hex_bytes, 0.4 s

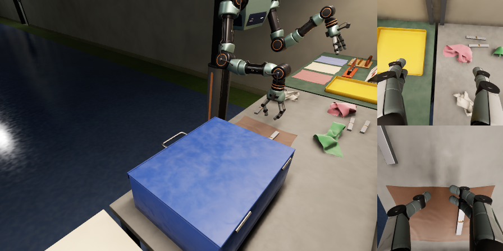R 439 577 1018, 0 100 0, 77 0 -64, 35, tips 0 -27 145, 12 26 147, -12 26 147. L 911 326 1368, 41 84 -36, -66 0 -75, 126, tips 0 75 145, 12 -74 147, -12 -74 147. Base. Camera 1458, 0 54 84, 100 0 0

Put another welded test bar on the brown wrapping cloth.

A955A08157EC7F579CB94800800800800800800800800800802804802800800800000800800800800800800800800800800800800
